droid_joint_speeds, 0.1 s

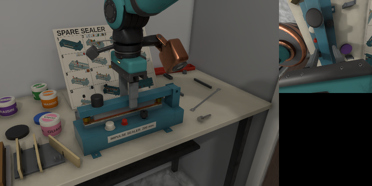R joints -23 -4 121 0 63 99, 540 202 103, 0 0 -100, 97 23 0, 44. Camera 33 313 379, 86 -24 -45, -27 -96 0

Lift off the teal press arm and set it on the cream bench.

[0.01, 0.01, 0.00, 0.00, 0.00, -0.01, 0.96]
